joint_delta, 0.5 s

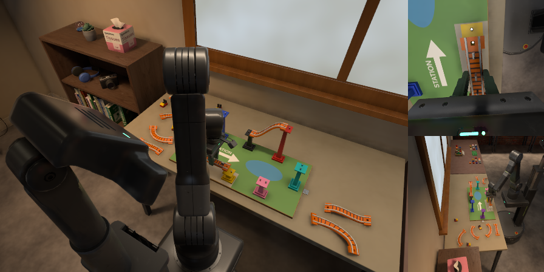R joints -31 27 113 0 40 122, 389 123 894, 0 0 -100, -100 1 0, 28. Torso joints 437. Base. Camera -217 -216 1706, 61 38 -70, 51 -86 -2

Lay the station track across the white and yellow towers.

R502520508503468500472 B500500500
